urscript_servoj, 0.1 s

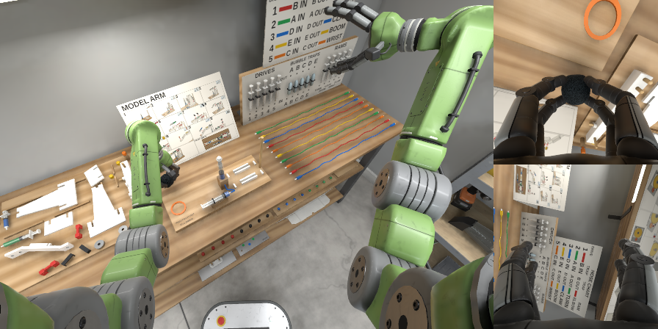R joints 26 28 64 40 98 -109 -16, 697 -248 512, 67 66 -34, 15 33 93, 126, tips 18 -74 147, 18 74 147, -18 74 147, -18 -74 147. L joints 10 16 25 70 49 -136 -2, 570 290 76, 5 5 -100, -74 67 -1, 25, tips 18 20 146, 18 -21 147, -18 -22 147, -18 21 147. Torso joints 788. Base. Head -2 53. Camera 109 -3 776, 60 -2 -80, -3 -100 0
servoj([0.4523, 0.4935, 1.1178, 0.7052, 1.7074, -1.9104, -0.2846]) # right
rq_move(0) # right
set_thumb([0.018, -0.074, 0.147]) # right
set_index([0.018, 0.074, 0.147]) # right
set_middle([-0.018, 0.074, 0.147]) # right
set_ring([-0.018, -0.074, 0.147]) # right
servoj([0.1696, 0.2734, 0.4301, 1.2175, 0.8472, -2.3654, -0.0359]) # left
rq_move(205) # left
set_thumb([0.018, 0.020, 0.146]) # left
set_index([0.018, -0.021, 0.147]) # left
set_middle([-0.018, -0.022, 0.147]) # left
set_ring([-0.018, 0.021, 0.147]) # left
set_torso([0.788])
set_base([0.000, 0.000, 0.0000])
set_head([-0.0266, 0.9281])

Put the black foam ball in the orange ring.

servoj([0.4518, 0.4936, 1.1173, 0.7053, 1.7059, -1.9093, -0.2851]) # right
servoj([0.1273, 0.1077, 0.5911, 1.2671, 0.9234, -2.4964, 0.3547]) # left
rq_move(212) # left
set_thumb([0.018, 0.019, 0.146]) # left
set_index([0.018, -0.018, 0.146]) # left
set_middle([-0.018, -0.019, 0.146]) # left
set_ring([-0.018, 0.019, 0.146]) # left
set_base([0.000, 0.000, -0.0001])
